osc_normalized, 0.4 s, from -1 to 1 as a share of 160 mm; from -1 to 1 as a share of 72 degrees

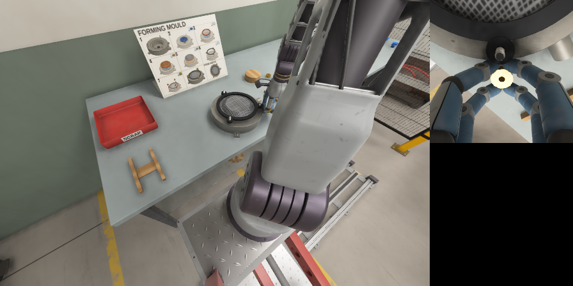R 573 -330 42, 0 0 -100, 80 -60 0, 3, tips 19 -9 146, 18 10 146, -18 9 146, -18 -7 146. Base. Camera 284 151 490, 48 -31 -82, -54 -84 0

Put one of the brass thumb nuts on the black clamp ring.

[0.060, 0.078, 0.476, -0.002, -0.002, 0.133, 1.00, -0.004, 0.031, -0.014, 0.000, -0.043, -0.020, 0.000, -0.045, -0.025, 0.000, 0.042, -0.021, 0.000, 0.000, 0.000]
